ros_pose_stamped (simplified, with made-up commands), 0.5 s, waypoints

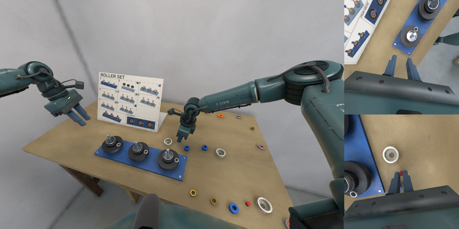R 487 -112 36, 9 20 -98, 90 -43 0, 10. L 539 297 171, -3 -27 -96, -100 9 0, 28. Base. Camera 115 -14 492, 78 -12 -61, -16 -99 0
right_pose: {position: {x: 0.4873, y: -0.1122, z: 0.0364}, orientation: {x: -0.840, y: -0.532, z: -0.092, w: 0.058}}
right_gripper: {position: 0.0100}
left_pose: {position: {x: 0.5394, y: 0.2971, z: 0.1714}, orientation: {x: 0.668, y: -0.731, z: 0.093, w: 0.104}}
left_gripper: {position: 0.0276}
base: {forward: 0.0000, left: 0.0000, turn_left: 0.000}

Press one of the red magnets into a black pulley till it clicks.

right_pose: {position: {x: 0.4157, y: -0.0912, z: 0.1095}, orientation: {x: -0.840, y: -0.532, z: -0.088, w: 0.061}}
right_gripper: {position: 0.0000}
left_pose: {position: {x: 0.5394, y: 0.2971, z: 0.1715}, orientation: {x: 0.672, y: -0.728, z: 0.096, w: 0.102}}
base: {forward: -0.0001, left: 0.0005, turn_left: -0.001}
